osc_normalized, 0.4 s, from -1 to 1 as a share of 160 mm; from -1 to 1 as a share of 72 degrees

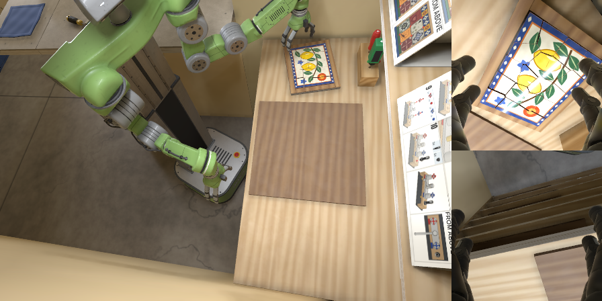R 392 -200 972, 0 0 -100, -19 98 0, 126, tips 18 -74 147, 18 74 147, -18 74 147, -18 -74 147. L 348 544 1025, 0 0 -100, 41 91 0, 109, tips 19 63 147, 18 -62 147, -18 -63 147, -18 62 147. Base. Camera 754 -343 2050, -35 23 -91, 82 54 -18

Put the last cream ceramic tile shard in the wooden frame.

done
